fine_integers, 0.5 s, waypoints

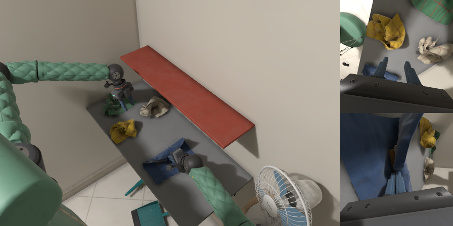R 649 293 32, -5 77 -64, -4 64 77, 3. L 598 619 170, 11 -26 -96, 93 36 0, 45. Base. Camera 208 -330 1164, 39 57 -72, 82 -57 0
64897,29310,3201,896,-28193,-13184,256,59848,61891,17042,16403,23839,-2307,4478,0,0,0

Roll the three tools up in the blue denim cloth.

64902,29308,3189,892,-28190,-13188,422,60583,57933,16055,12875,25463,-3871,3426,3,-18,-1
